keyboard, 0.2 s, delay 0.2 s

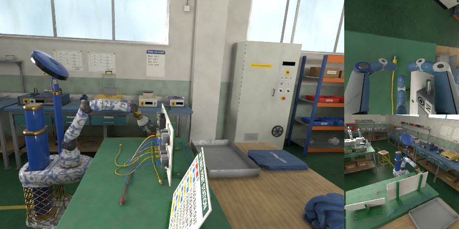R -164 550 1633, 45 81 39, 88 -32 -35, 26, tips 0 -21 133, 18 11 133, -18 10 133. Base. Camera 647, 1 24 97, 100 -4 0

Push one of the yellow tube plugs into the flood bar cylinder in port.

> d8 f20 s9 i2 q7 l1
